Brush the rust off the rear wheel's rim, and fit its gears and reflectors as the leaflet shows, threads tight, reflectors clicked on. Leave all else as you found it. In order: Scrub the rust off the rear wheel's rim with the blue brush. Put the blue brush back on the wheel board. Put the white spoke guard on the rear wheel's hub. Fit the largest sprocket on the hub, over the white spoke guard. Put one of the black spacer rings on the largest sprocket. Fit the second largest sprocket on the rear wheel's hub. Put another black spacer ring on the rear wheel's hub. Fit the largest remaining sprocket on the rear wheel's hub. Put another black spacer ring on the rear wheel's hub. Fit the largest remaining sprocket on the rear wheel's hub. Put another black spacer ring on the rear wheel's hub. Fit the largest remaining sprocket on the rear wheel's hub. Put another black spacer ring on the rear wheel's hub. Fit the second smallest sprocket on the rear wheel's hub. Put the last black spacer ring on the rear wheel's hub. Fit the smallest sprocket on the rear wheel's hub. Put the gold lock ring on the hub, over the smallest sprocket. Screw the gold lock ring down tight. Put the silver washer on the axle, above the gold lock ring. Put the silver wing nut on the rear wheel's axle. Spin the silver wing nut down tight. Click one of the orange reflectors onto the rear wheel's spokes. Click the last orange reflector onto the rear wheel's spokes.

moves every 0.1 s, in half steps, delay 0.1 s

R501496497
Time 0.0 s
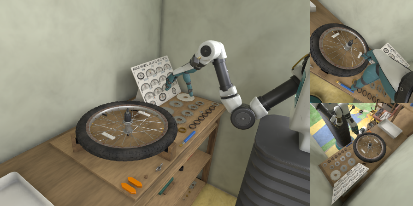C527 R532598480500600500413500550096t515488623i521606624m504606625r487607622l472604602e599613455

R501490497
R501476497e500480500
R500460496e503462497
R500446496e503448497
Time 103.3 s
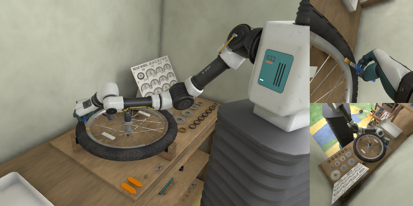C527 R421638483474578557409500458009t515533625i524556626m505557625r490543556l478542551e535600471

hold
hold
R510496474506486504500
R516496450510470506500
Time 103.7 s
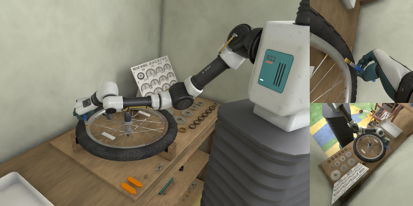C527 R421638482473578557410500457009t515533625i524556626m505557625r490543556l478542551e536601471

R524496438508462504500
R528494438504462502500
R532496438500462500500
R534496442500462500500
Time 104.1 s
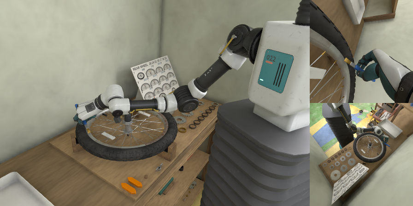C527 R425637469456574551424500435009t515533625i524556626m505557625r490543556l478542551e543605473

R538496446500462500500
R542498446498460500500
R544498450498462500500
R548496452500462498500
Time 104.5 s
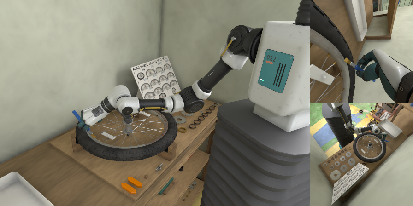C527 R433637457443574537445500416009t515533625i524556626m505557625r490543556l478542551e550607478

R552496456500460498500
R554496460498460500500
R556498464498462500500
R558498466500462500500
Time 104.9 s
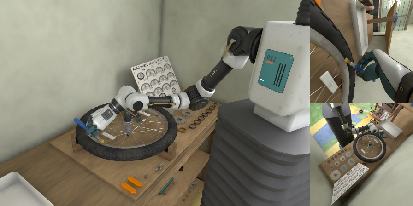C527 R443637448435574520471500404009t515533625i524556626m505557625r490543556l478542551e556606486

R560498470500460498500
R564496474500460498500
R564496478500462498500
R566498482500462498500
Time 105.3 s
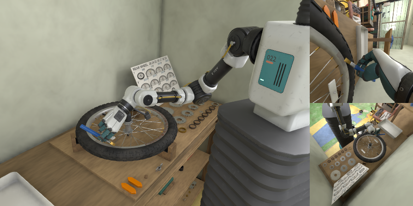C527 R456637441432574502498501400009t515533625i524556626m505557625r490543556l478542551e560602497

R566502488498460498500
R558508492498464500500
R518516498500488500500
R472520502500516498500
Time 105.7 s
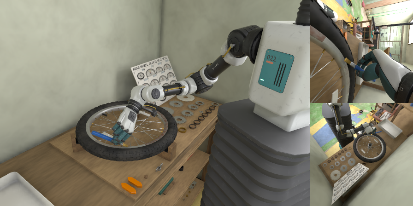C527 R468639438434574485523500403009t515533625i524556626m505557625r490543556l478542551e562596505

R444512504500532498500
R434504508500538498500
R434500516500540500500
R436498522500540502500
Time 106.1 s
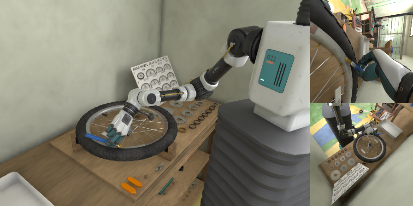C527 R456641441434575499501500400009t515533625i524556626m505557625r490543556l478542551e559604493

R438498528502540502500
R438498530502542500500
R442498534502542500500
R444496538502542502500
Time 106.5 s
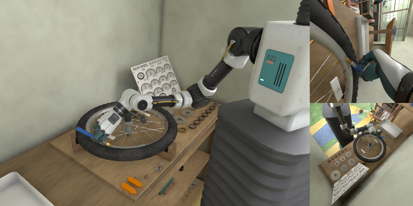C527 R443641448437575519472500404009t515533625i524556626m505557625r490543556l478542551e554607483

R448498542502540502500
R450498546500540502500
R454496550502540502500
R460494550502540502500
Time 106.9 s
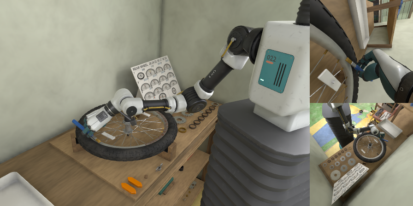C527 R432641458445575536445500416009t515533625i524556626m505557625r490543556l478542551e548607476

R466482548502536502500
R474470544502530502500
R486474526502518502500
R498486508t503521493i497488495m501491496
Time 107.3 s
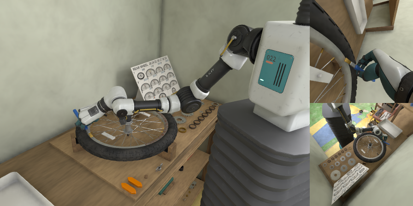C527 R426638468455575549427500432009t515533625i524556626m505557625r490543556l478542551e542605473

hold
hold
R506478496498504500500
R512462496496508498500m499492496
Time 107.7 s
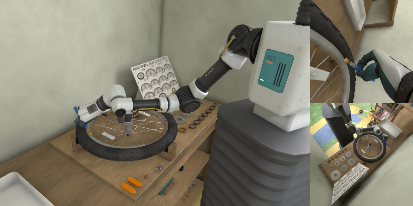C527 R426637468455574550426500433009t516533625i524556626m507557625r490543556l478542551e542605473

R526458492490516496500
R540468488484524494500t503520493i497489496
R550472488480530494500m499493497
R554478488480532494500
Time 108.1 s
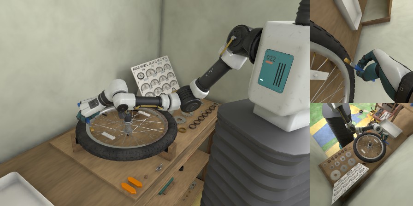C527 R432630467464580548417497444009t516533625i523556626m507557625r490543556l478542551e545606475

R558480488482532496500t502520493
R564484486482532496500
R568486488484532496500
R572490490484534496500
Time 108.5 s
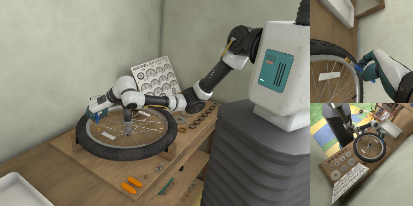C527 R445627464477587543406493465009t516533625i523557626m507557625r490543556l478542551e552609476

R576494494484534498500
R578500494484534500500
R576504498484534500500
R576508502486534500500
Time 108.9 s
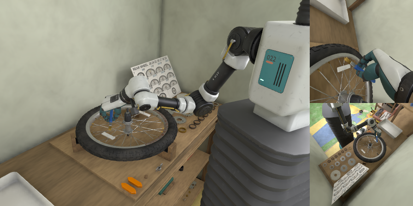C527 R461627463488592536401490491009t516533625i523557626m507557625r490543556l478542551e562612477

R570514508486534500500
R560520510486534502500
R542522514486534502500
R526524518486532504500
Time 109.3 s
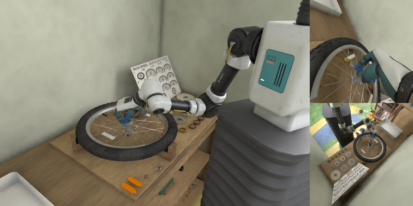C527 R475631464494596528402489516009t516533625i523557626m507557625r490543556l478542551e571614479

R512522520488530504500
R502518518490526504500
R498508510494516502500
hold
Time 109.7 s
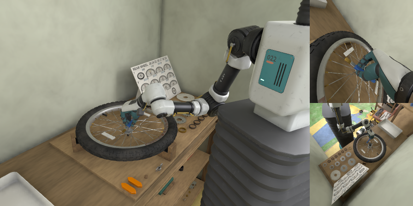C527 R477636468496598520408489537009t516533625i523557626m507557625r490543556l478542551e573613481

R500498498
hold
hold
Rt501520493
R498498496
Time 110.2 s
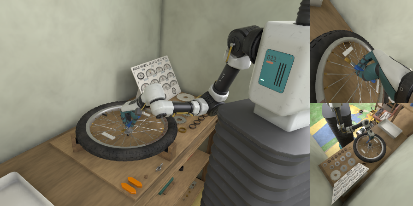C527 R477636469496598520408489538009t516533625i523557626m507557625r490543556l478542551e572613481

hold
R498498496
R500498498
hold
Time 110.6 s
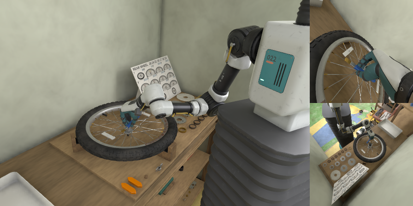C527 R477636468496598520408489538009t515533625i523556626m507557625r490543556l478542551e572613481

hold
B497500500
B488501501
B475502503
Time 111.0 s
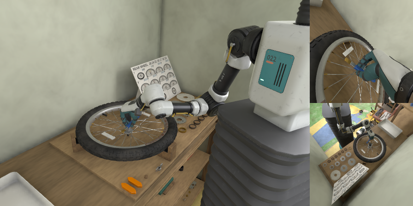C527 R478637469497598520408489538009t515533625i523556626m507557625r490543556l478542551e574613482

B463502505
B452502506
R508494502500500502500 B444503507
B438504507
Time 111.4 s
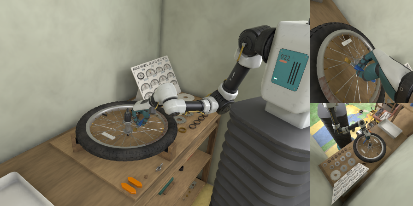C527 R496636474496598520407489536009t515533625i523556626m507557625r490543556l478542551e591613489

B436504508
B437504508
Rt501520493i499489496 B441503507
B447503506
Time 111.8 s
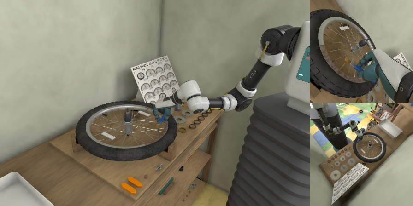C527 R520636482495598520407488534009t515533625i523556626m507557625r490543556l478542551e614613498

B456503505
B466502504
B479501503
hold
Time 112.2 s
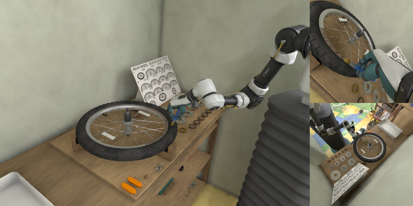C527 R533636487495598520406488533009t515533625i524556626m507557625r490543556l478542551e626613504

hold
Rt501519493i498491496
hold
hold
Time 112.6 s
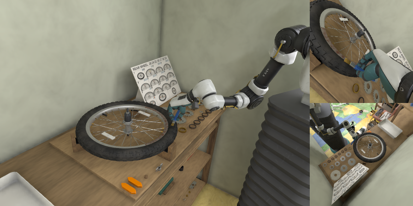C527 R532637486495598520406489533009t515533624i524556626m507557625r490543556l478542551e627613504

Rt502520493i498490496m499492496
Rt502522492i498488496m499490495
Rt502523491
Ri497488495
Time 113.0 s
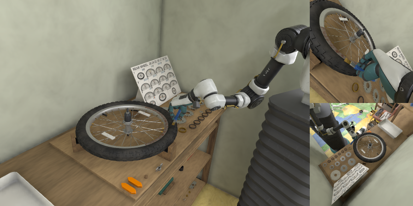C527 R533636487495598520406489533009t515533624i525556626m507557625r490543556l478542551e627613504

hold
Rt503522492i497489495
R514500499496508500500
R534504502490518499500
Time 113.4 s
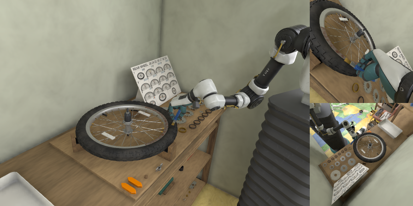C527 R533636487496598519407489535009t515533624i524556625m507557625r490543556l478542551e627613504

R550520505484528499500
R556540505482532499500
R556560503482534499500
R552574503482532499500
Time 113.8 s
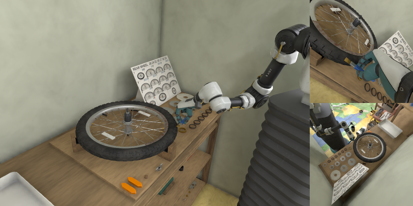C527 R544645487499600507417495555009t516533624i524556625m507557625r490543556l478542551e636613505

R540576502486524499500
R522566501494512500500
R506550498498504500500
R500538498
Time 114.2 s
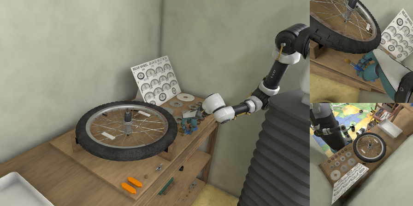C527 R550659488499600501424499565009t516533624i524556625m507557625r490543556l478542551e643614503

R500528498
R498526496
R498524494
R498524494
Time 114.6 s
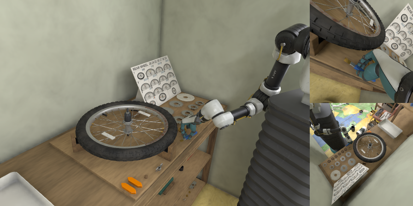C527 R550666487500600500424499565009t516533624i524556625m507557625r490543556l478542551e644615501

R498516496
Rt503524491i497488495
R500500498
Ri498487495
Rt503525490i498487495m499490496
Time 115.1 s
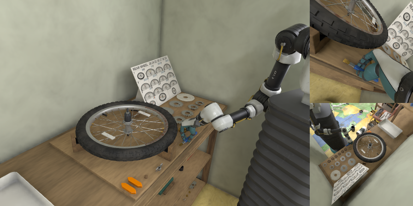C527 R549668487500600501424499565008t516533624i524556625m507557624r490543556l478542551e644615500

hold
Rt502518494i498491497m499493497
Rt500505499i499497499m500498499
Rt500499500i500501500m500501500
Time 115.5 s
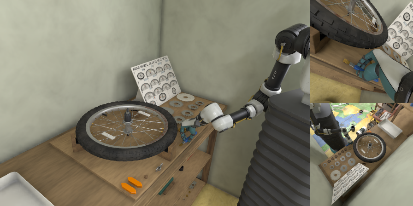C527 R549668487500600501424499565009t516533625i524557626m506557625r490543556l478542551e644615500

Rt500497500i500503500m500503500
Rt500495500i500507500m500505500
Rt500493499i500511499m500509500r500498503l500499501
Rt500496500i500508500r500498506l501498505
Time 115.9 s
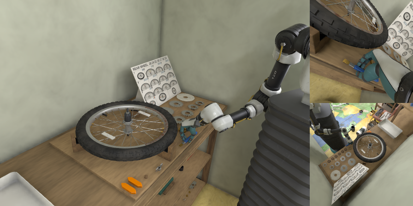C527 R549668487499600500424499565021t515527625i524564626m506563625r490542556l478541551e644615500

Rt500499500i500504500r500499505l500498504
Rr500500503
Rr500500502l501499503
Rr500500502l501499503
Rr500500502
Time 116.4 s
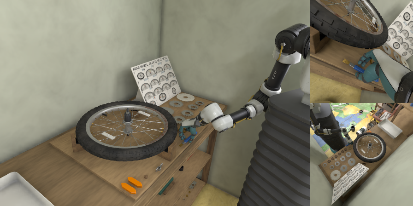C527 R549668487499600500424499565026t515526625i524568626m506567625r490541562l479539556e644615500

Rr500500502l500500502
R500498498498500502500r500500502
R504498498492500508500r500500502
R506498498487500511500
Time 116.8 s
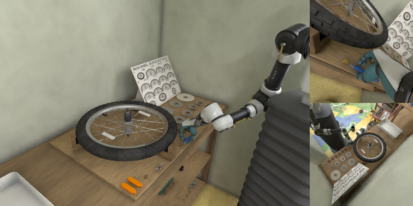C527 R549668487497600498424499565026t515526625i524568626m506567625r490541565l479539559e645615501

hold
R502498498
hold
R500498498500500500500t500506500i500494500m500496501
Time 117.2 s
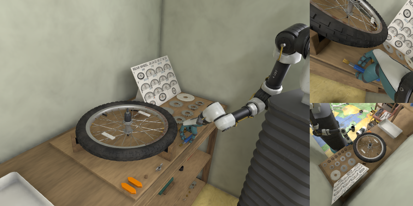C527 R550668487494600494424499565026t515526625i524568626m506567625r490541566l479539559e647614503

hold
R500498498i499494500m500496501
Rt499505500i499494500m500494500
Rt499505500i500494500m500494500
